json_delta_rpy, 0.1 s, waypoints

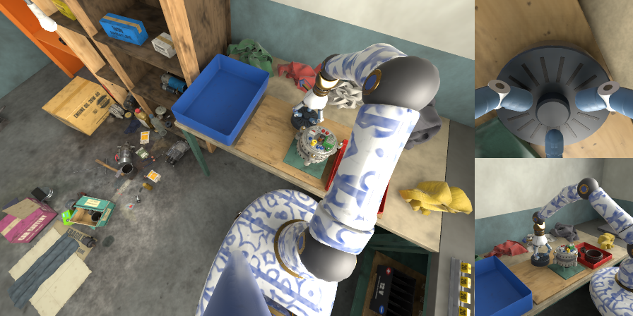R 574 147 49, 0 0 -100, 49 -87 0, 43, tips 0 -30 132, 26 15 132, -25 15 133. Base. Camera -8 180 711, 35 19 -92, 48 -88 0

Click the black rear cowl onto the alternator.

{"arm": {"position": {"x": -0.4, "y": 0.1, "z": -5.0}, "rotation": {"roll": 0.0, "pitch": 0.0, "yaw": 0.1}, "grip": 0.24, "thumb": {"thumb_x": 0.0, "thumb_y": 6.4, "thumb_z": 0.0}, "index": {"index_x": -4.4, "index_y": -2.5, "index_z": 0.0}, "middle": {"middle_x": 4.9, "middle_y": -3.4, "middle_z": -1.0}}, "base": {"forward": -0.1, "left": -0.2, "turn_left": 0.0}}
